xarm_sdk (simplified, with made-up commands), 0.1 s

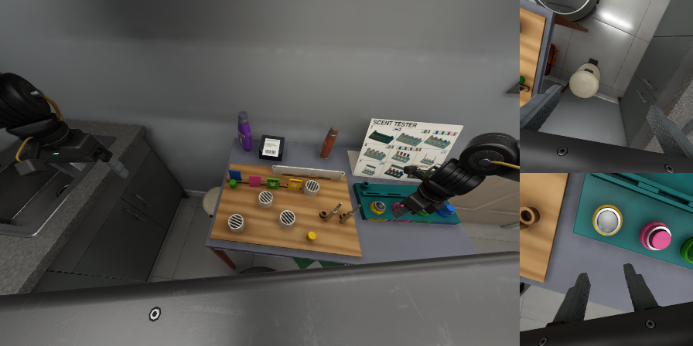R 323 -522 139, -3 -2 -100, 40 -92 1, 44. L 414 395 337, 0 0 -100, 4 100 0, 110. Base. Camera 122 -6 712, 57 -4 -82, -8 -100 0
right.set_servo_cartesian([323.2, -521.8, 139.1, 179.5, 1.9, 23.6])
right.set_gripper_position(340)
left.set_servo_cartesian([414.4, 394.5, 337.5, 179.8, 0.0, 177.5])
left.set_gripper_position(850)
base.move(0.0, 0.0, 0.0)

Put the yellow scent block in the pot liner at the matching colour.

right.set_servo_cartesian([299.1, -467.9, 128.0, 179.9, 3.5, 23.6])
left.set_servo_cartesian([414.6, 394.6, 337.4, 179.9, 0.0, 177.5])
